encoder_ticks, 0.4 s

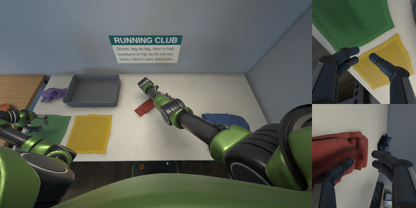R joints -23 40 33 -18 -89 134, 565 -151 844, -27 -86 -43, -13 -41 90, 36, tips 0 -29 146, 12 24 147, -12 24 146. L joints 59 27 85 44 -115 95, 407 636 966, 0 0 -100, 72 -69 0, 20, tips 0 19 145, 12 -18 147, -12 -18 147. Torso joints 667. Base. Camera 99 -5 1655, 48 -6 -87, -11 -99 0
1781,2499,2418,1838,1037,3572,36,0,-29,146,12,24,147,-12,24,146,2724,2359,3020,2549,735,3131,20,0,19,145,12,-18,147,-12,-18,147,667,0,0,2048

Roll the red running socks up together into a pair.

1788,2439,2580,1896,1001,3536,52,0,-40,145,12,30,147,-12,31,146,2724,2359,3020,2549,735,3131,20,0,19,145,12,-17,147,-12,-18,147,667,0,0,2048
